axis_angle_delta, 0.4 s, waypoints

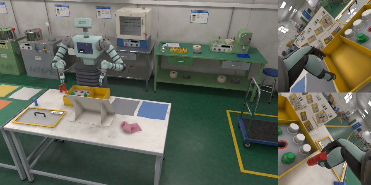R 505 -67 209, 0 0 -100, 94 35 0, 22, tips 13 22 104, 18 56 105, 3 57 105. L 389 309 198, 0 1 -100, -100 -5 -1, 60, tips 13 -3 105, 17 -76 105, 3 -76 105. Base. Camera 2229 1109 1232, -85 -18 -50, -22 98 1

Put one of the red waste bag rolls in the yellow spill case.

right position: -2.9 7.7 -0.3; rotation: 0.05 0.07 1.00 0.7; gripper: 0.7; thumb: 0.1 1.8 -0.5; index: 0.0 -1.0 -0.3; middle: 0.0 -0.8 -0.3
left position: 0.0 0.0 0.0; gripper: 6.0; thumb: 0.0 0.0 0.0; index: 0.0 0.1 0.1; middle: 0.0 0.0 0.0
base: 0.0 0.0 0.0
